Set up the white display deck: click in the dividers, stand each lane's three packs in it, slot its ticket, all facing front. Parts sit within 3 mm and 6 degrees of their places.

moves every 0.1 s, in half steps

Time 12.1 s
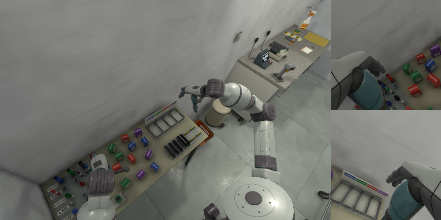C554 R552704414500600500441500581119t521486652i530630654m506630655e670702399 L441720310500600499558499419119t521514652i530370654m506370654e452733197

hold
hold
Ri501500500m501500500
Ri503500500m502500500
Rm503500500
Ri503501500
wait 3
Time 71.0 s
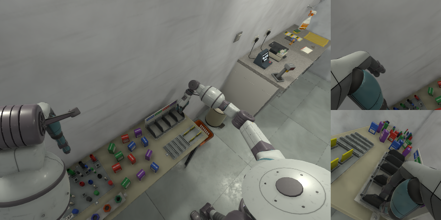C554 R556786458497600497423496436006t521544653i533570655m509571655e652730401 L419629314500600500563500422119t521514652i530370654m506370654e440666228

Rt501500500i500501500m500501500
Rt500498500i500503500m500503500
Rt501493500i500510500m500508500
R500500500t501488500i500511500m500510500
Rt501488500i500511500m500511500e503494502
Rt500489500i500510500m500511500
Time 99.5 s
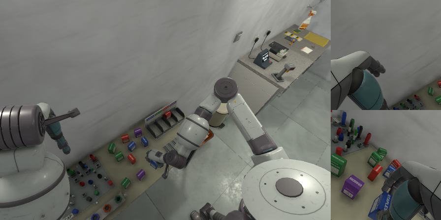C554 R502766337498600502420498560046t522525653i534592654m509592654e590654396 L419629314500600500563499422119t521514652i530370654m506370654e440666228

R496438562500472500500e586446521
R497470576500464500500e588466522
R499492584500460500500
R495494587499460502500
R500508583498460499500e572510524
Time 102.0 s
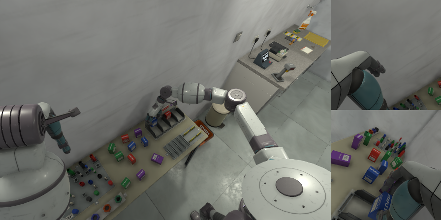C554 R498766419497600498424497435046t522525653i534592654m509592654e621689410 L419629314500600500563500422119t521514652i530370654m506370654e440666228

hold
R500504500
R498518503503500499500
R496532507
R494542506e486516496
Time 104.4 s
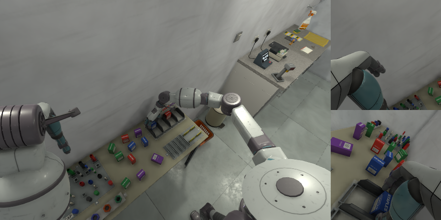C554 R497781420498600500424498435060t521518653i534598654m509598655e618697409 L419629314500600500563500422119t521514652i530370654m506370654e440666228

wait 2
Ri499500500
R502490501
R500472500e502478504
R503456492503498502500
R506448475507496504500
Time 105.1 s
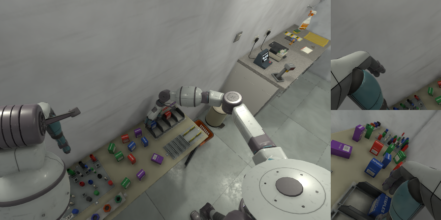C554 R497776420497600501424498435062t521516653i533599654m509599655e619693409 L419629314500600500563499422119t521514652i530370654m506370654e440666228

R515452450511492509500
R522464424516486515500e560466510
R528482404519482519500e564472507
R527492397519480522500e561478505
R529502395518480523500e557486503
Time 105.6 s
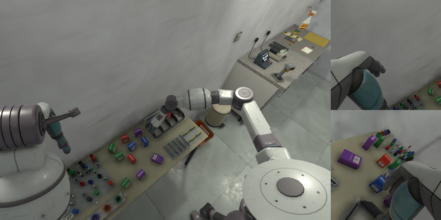C554 R501768403485598513432499427062t521516653i533599654m509599655e634685411 L419629314500600500563500422119t521514652i530370654m506370654e440666228

R530504396518480523500
R529500398518480523500
R530502396516482524500e533490500
R529502398514482526500e529488499
R529502398514480526500
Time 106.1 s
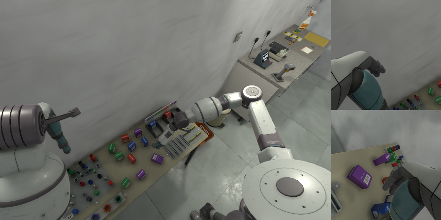C554 R508768374458587526446500416062t521516653i533599654m509599655e644681412 L419629314500600500563499422119t521514652i530370654m506370654e440666228

R528508399514480526500
R530518401514480526500
R524536421510484521500
R514558452505490515500
R504568479502494508500
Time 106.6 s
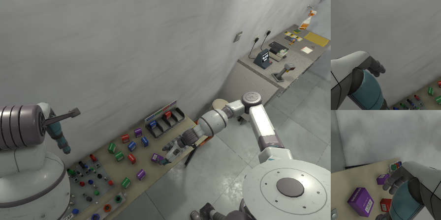C554 R514775352439574527459500409062t521516653i533599654m509599655e651696411 L419629314500600500563500422119t521514652i530370654m506370654e440666228

R502560494
R500538500
R500518500
hold
hold
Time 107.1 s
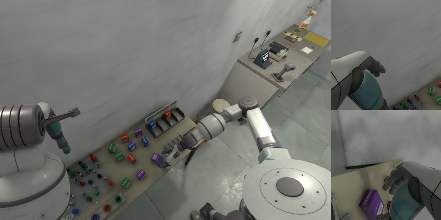C554 R514784351437573527460500408062t521516653i533599654m509599655e651703410 L419629314500600500563500422119t521514652i530370654m506370654e440666228

hold
R500506500
R500512500
R500516500501500498500
R500516500
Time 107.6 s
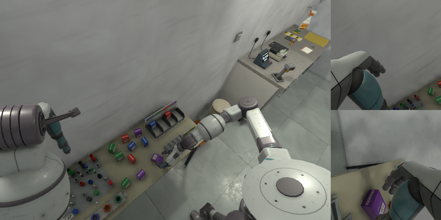C554 R514786352438574527460500408062t521516653i533599654m509599655e650704409 L419629314500600500563500422119t521514652i530370654m506370654e440666228

R501516498
R501516498498500499500
R500516500
R499514502
R499514502
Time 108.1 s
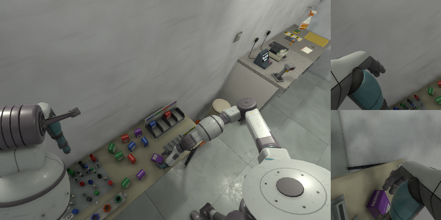C554 R514790351438574526460500408062t521516653i533599654m509599655e649706409 L419629314500600500563500422119t521514652i530370654m506370654e440666228

R500514500
R501514498
R500514500
R500512500
R500510500
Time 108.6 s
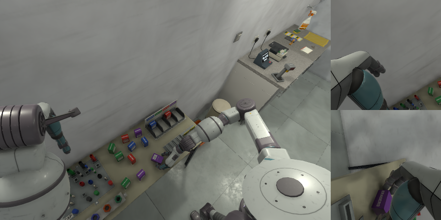C554 R514793351438574527460500408062t521516653i533599654m509599655e649708409 L419629314500600500563500422119t521514652i530370654m506370654e440666228

R500506500
hold
hold
Rt500504500i500497500m500496500
Rt500505500i500495500m500495500
Rt500505500m500495500
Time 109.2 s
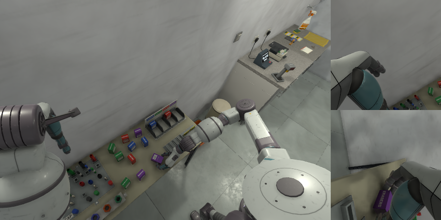C554 R514794351438574526460500408057t521519653i533597654m509596655e649709409 L419629314500600500563500422119t521514652i530370654m506370654e440666228

Rt500504500i501496500m500495500
Rt500504500i501496500m500495500
Ri501496500m500495500
Rt500499500i500496500m499500500
Ri500496500
Ri500495500
Rt500505500i500499500m500497499
Rt501510499i500499500m500495499
Rt501513498i500497499m500493498
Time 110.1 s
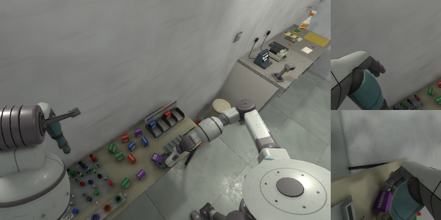C554 R514794351438574526460500408049t521521653i533590655m509591654e649709409 L419629314500600500563500422119t521514652i530370654m506370654e440666228

R499492502
R500474500i500495499m500493499
R500454500t500510499
R500440500
R500428500
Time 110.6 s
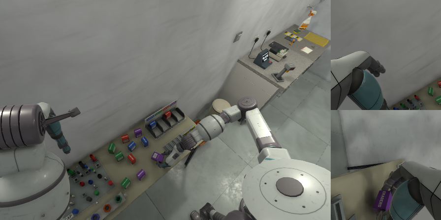C554 R514786352438574527460500408046t522523653i534590654m509590655e650703410 L419629314500600500563500422119t521514652i530370654m506370654e440666228

R500410500
R498404499499502494500
R496408500496504488500e482408510
R493428500491506477500e462404507
R492456502486508470500e451416502
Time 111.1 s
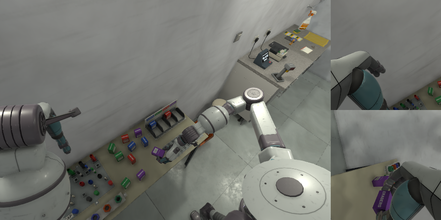C554 R514764351445580526458500409046t522523653i534590654m509590655e647683412 L419629314500600500563499422119t521514652i530370654m506370654e440667228

R489476502484508466500
R489488502482508465500
R489488502482508465500
R489490502482510465500
R489492502479510466500
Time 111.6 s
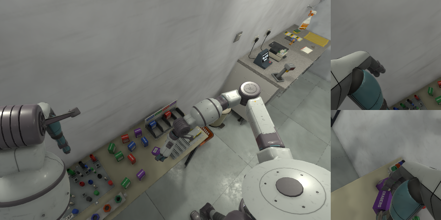C554 R513760351474596515451500413046t522523653i534590654m509590655e634674411 L419629314500600500563500422119t521514652i530370654m506370654e440666228

R489496502479510466500
R489498502481508467500e453504496
R489498502480508468500e454504494
R491500504478510467500
R491502504478510467500
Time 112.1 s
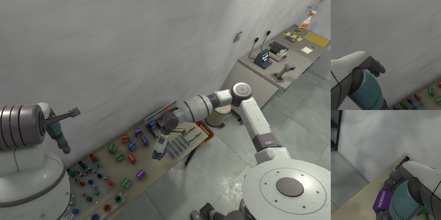C554 R511759351505600496444499417046t522523653i534590654m509590655e623676410 L419629314500600500563500422119t521514652i530370654m506370654e440666228

R491504504478510467500
R491504504477508469500e455522493
R491506504477508469500e459522493
R491508504477510469500e460528492
R491512504477510469500e461532490
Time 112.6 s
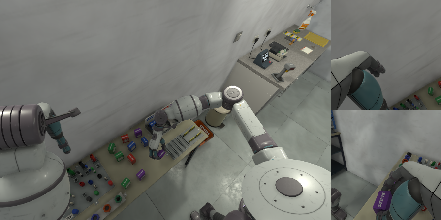C554 R510760351532591474438499422046t522523653i534590654m509590655e612683408 L419629314500600500563499422119t521514652i530370654m506370654e440666228

R492514505476508471500e464534489
R493520503475508472500
R492526505475508472500e473566487
R492542502478508474500e476582485
R496566502484506480500e484594480
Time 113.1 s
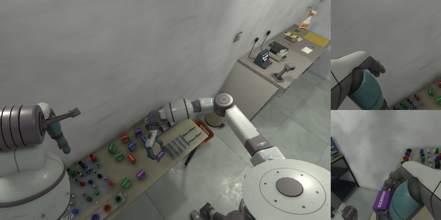C554 R509766351550572452432499427046t522523653i534590654m509590655e604698405 L419629314500600500563500422119t521514652i530370654m506370654e440666228

R498572499490504489500e488584481
R500564500496502495500e492556486
R501544498
R500518500
hold
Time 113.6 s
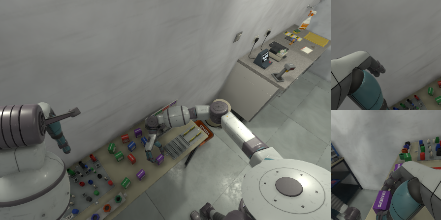C554 R509779351553567448430500428046t522523653i534590654m509590655e602711402 L419629314500600500563500422119t521514652i530370654m506370654e440666228

R500500500
hold
hold
R497508501499502502500
R496516502497504501500
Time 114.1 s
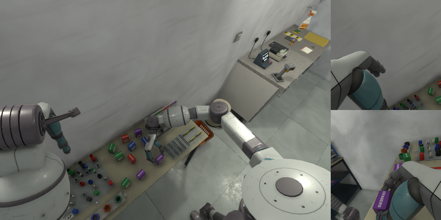C554 R509780351552567448430499429046t522523653i534590654m509590655e602711402 L419629314500600500563500422119t521514652i530370654m506370654e440666228

R497518501
R500514500
R500508500
hold
hold
hold
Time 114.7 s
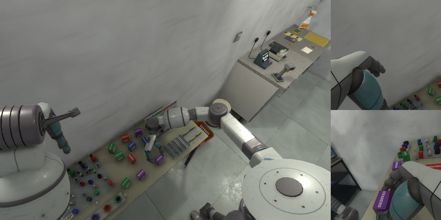C554 R508783351552567447429499429046t522523653i534590654m509590655e602714401 L419629314500600500563500422119t521514652i530370654m506370654e440666228

Rt500506499i500498500m500497499
Rt500501500i500499500m500499500
Rt500499500i500501500m500501500
hold
Rt500499500i500501500m500501500
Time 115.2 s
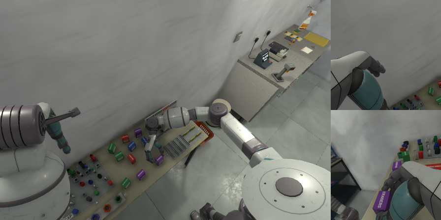C554 R508783351552567447429499429050t521521653i534591654m509591655e602714401 L419629314500600500563500422119t521514652i530370654m506370654e440666228

Ri500502500m500501500
Rt500495500i500505500m500505500
Rt500493500i500507500m500509500
Rt500495500i500506500m500507499
Rt500499500
